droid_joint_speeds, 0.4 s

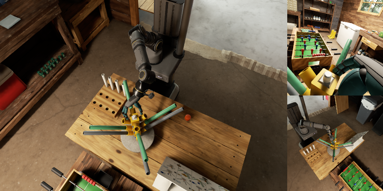R joints 15 37 62 73 107 -62 -72, 628 180 1060, 36 36 -86, 72 -70 1, 63, tips 10 -1 104, 17 74 106, 3 74 106. Torso joints 478. Base. Camera 921 433 1918, -42 -27 -87, -49 87 -3

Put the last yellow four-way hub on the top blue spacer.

[0.14, -0.12, 0.10, 0.03, 0.12, -0.04, -0.10, 0.24, 0.000, 0.000, 0.000, 0.000, 0.000, 0.000, 0.000, 0.000, 0.000, 0.000, 0.000, 0.000, 0.000]
